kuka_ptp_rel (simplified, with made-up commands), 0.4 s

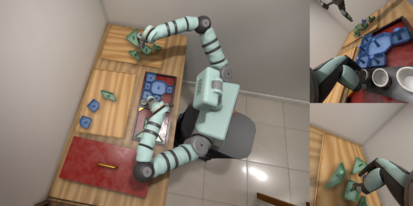R joints 145 63 -109 85 116 -97 112, 679 -229 128, 0 0 -100, 82 -57 0, 13, tips 13 21 104, 13 57 106, 6 36 62. L joints 127 76 -82 137 100 -73 83, 466 82 47, -1 -1 -100, -83 56 0, 16, tips 13 -19 104, 12 -58 105, 5 -38 54. Torso joints 73. Base. Camera 352 363 978, 10 -30 -95, -92 -40 3

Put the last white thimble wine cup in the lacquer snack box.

R: GRIP(13.3)
L: GRIP(16.9)
L: SET_thumb({thumb_x -0.1, thumb_y 7.8, thumb_z 1.8})
L: SET_index({index_x -1.2, index_y -7.9, index_z 1.1})
